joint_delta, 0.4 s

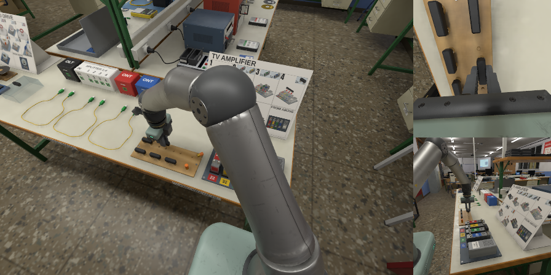R joints -51 42 9 89 -7 49 152, 355 483 55, 0 0 -100, 100 0 0, 13. Torso joints 534. Camera 2 175 676, 56 19 -81, 33 -94 0

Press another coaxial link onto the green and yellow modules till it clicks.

R572407497621515471427487
